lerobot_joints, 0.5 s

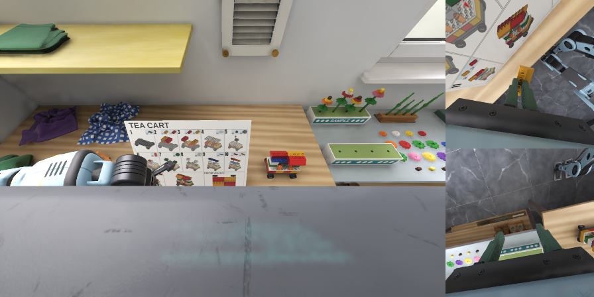R joints 108 118 -94 117 -92 91 -1, 201 -597 243, 0 0 -100, 1 100 0, 66. L joints 66 58 -88 137 -125 85 21, 260 224 83, 0 0 -100, -86 -51 0, 9. Torso joints 494. Base. Head 0 57. Camera 114 -1 625, 55 0 -84, 0 -100 0
{"right_j1.pos": 107.6, "right_j2.pos": 117.8, "right_j3.pos": -93.5, "right_j4.pos": 116.7, "right_j5.pos": -91.9, "right_j6.pos": 91.5, "right_j7.pos": -0.8, "right_grip.pos": 60, "left_j1.pos": 65.8, "left_j2.pos": 58.3, "left_j3.pos": -87.5, "left_j4.pos": 137.2, "left_j5.pos": -125.0, "left_j6.pos": 84.7, "left_j7.pos": 20.6, "left_grip.pos": 8, "t1.pos": 494.5, "forward.pos": 0.0, "left.pos": 0.0, "turn_left.pos": 0.0, "pan.pos": 0.0, "tilt.pos": 57.0}

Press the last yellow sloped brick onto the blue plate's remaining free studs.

{"right_j1.pos": 107.6, "right_j2.pos": 117.8, "right_j3.pos": -93.5, "right_j4.pos": 116.8, "right_j5.pos": -91.9, "right_j6.pos": 91.5, "right_j7.pos": -0.7, "right_grip.pos": 60, "left_j1.pos": 65.8, "left_j2.pos": 58.4, "left_j3.pos": -87.5, "left_j4.pos": 137.2, "left_j5.pos": -125.0, "left_j6.pos": 84.6, "left_j7.pos": 20.5, "left_grip.pos": 0, "t1.pos": 494.5, "forward.pos": 0.0, "left.pos": -72.1, "turn_left.pos": 0.0, "pan.pos": 0.1, "tilt.pos": 56.8}
